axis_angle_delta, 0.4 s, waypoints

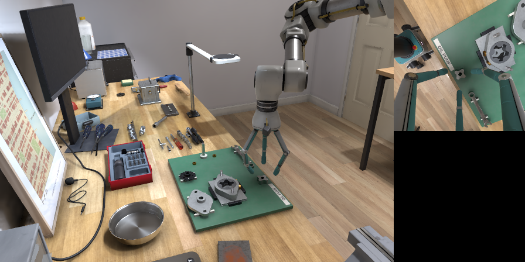R 396 -342 71, 0 0 -100, 50 -86 0, 68, tips 0 -40 200, 35 20 199, -35 20 199. Base. Camera 834 381 605, -26 -86 -43, -95 32 -5

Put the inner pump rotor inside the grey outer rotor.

position: 0.2 0.0 -2.1; rotation: 0.11 0.09 0.99 0.5; gripper: 5.7; thumb: 0.0 0.6 0.0; index: -0.4 -0.3 0.0; middle: 0.4 -0.3 0.0
base: 0.0 0.0 0.0
